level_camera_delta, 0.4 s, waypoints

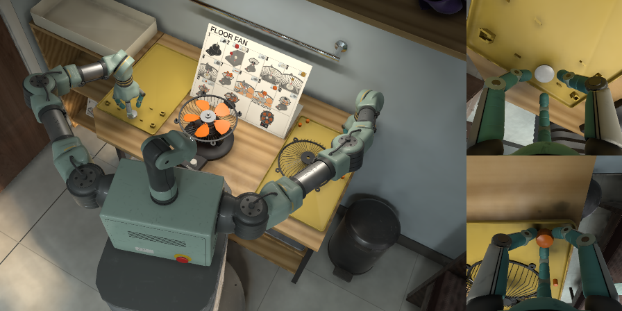R 512 1367 960, -1 100 0, 51 0 -86, 29, tips 0 -22 147, 20 11 147, -20 11 147. L -324 1337 1067, 0 100 0, 77 0 63, 47, tips 0 32 146, 27 -16 146, -27 -16 147. Base. Camera 2167, 4 84 54, 100 -5 0

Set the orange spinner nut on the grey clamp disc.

R500500501500500500482t500511495i487492493m514492493 L500500500500500500501t500500500i500500500m500500500 B500500500
